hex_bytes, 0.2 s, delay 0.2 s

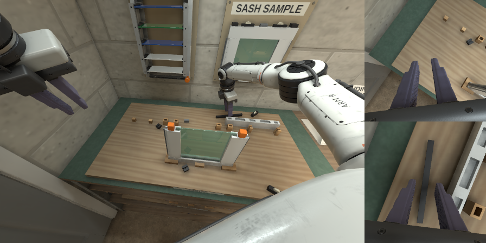R 273 504 570, 29 96 3, 12 0 -99, 36. L -271 205 254, -16 90 41, 83 -11 55, 23. Base. Head -21 46. Camera 568, 0 72 70, 100 0 0

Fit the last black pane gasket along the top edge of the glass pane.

7F6804839800800800B8F800800800800800800D29800800800800800
